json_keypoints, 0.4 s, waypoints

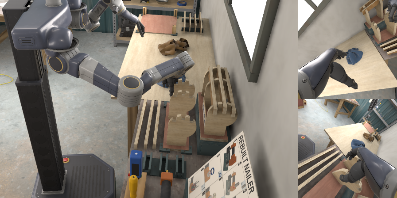R 531 -75 981, -1 -1 -100, -18 98 -1, 63, tips 15 9 125, 24 87 126, 6 87 125, -10 40 66, -22 39 60. L 371 287 1104, 0 0 -100, -100 0 0, 96, tips 15 12 123, 21 -106 124, 4 -106 125, -13 -107 122, -28 -104 102. Base. Camera 290 -1307 1816, 10 81 -58, 99 -10 3
{"right": {"points": [531.8, -73.5, 1100.9, 538.6, -116.2, 981.4, 523.4, -34.2, 980.4], "thumb": [15.0, 8.8, 124.9], "index": [23.9, 87.3, 125.8], "middle": [6.3, 87.0, 125.5], "ring": [-9.5, 40.0, 66.3], "little": [-21.7, 38.6, 59.5]}, "left": {"points": [371.6, 287.5, 1223.7, 313.3, 287.2, 1103.9, 429.3, 287.2, 1103.5], "thumb": [15.0, 12.0, 123.1], "index": [21.1, -105.7, 124.2], "middle": [4.0, -106.2, 125.3], "ring": [-12.5, -106.9, 121.5], "little": [-28.1, -104.4, 102.2]}, "base": [0.0, 0.0, 0.000]}

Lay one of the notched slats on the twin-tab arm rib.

{"right": {"points": [474.0, -75.9, 1068.3, 488.6, -99.2, 948.6, 458.6, -56.4, 948.1], "thumb": [14.8, 23.8, 124.9], "index": [23.9, 68.7, 125.8], "middle": [6.3, 68.0, 125.5], "ring": [-9.5, 40.0, 66.2], "little": [-21.5, 38.6, 59.4]}, "left": {"points": [371.7, 287.1, 1223.8, 313.4, 287.0, 1103.9, 429.4, 287.0, 1103.6]}, "base": [0.2, -0.4, 0.001]}
